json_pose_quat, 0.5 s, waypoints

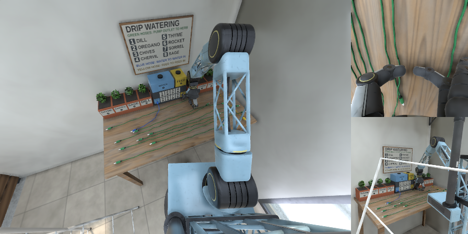R 709 34 823, -17 -5 -98, 93 33 -18, 16, tips 0 -21 158, 30 122 159, 0 18 160, -30 123 159. Base. Head -2 54. Camera 13 201 1605, 59 -2 -81, -3 -100 0
{"arm": {"position": [0.709, 0.034, 0.823], "rotation": [0.055, -0.575, -0.813, 0.072], "gripper": 0.016, "thumb": [0.000, -0.021, 0.158], "index": [0.030, 0.122, 0.159], "middle": [0.000, 0.018, 0.160], "ring": [-0.030, 0.123, 0.159]}, "base": [0.000, 0.000, 0.000], "head": [-0.028, 0.938]}

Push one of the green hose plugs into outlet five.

{"arm": {"position": [0.674, 0.030, 0.823], "rotation": [0.060, -0.574, -0.813, 0.078], "index": [0.030, 0.126, 0.155], "middle": [0.000, 0.019, 0.160], "ring": [-0.030, 0.127, 0.154]}}
